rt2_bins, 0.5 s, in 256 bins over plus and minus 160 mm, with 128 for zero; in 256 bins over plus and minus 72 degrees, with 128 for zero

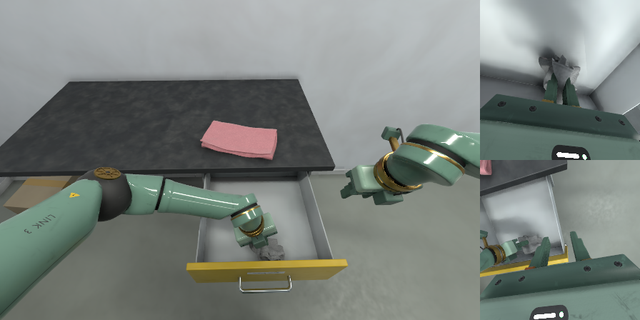R 404 -273 954, 29 1 -96, 2 -100 0, 40. L 370 -69 719, -3 -29 -96, 26 -93 27, 11. Base. Head 0 49. Camera 146 0 1366, 66 0 -75, 0 -100 0

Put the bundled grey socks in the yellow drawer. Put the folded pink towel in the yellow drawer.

0 128 128 128 128 128 128 163 127 158 107 112 124 128 239 128 128 128 128 128
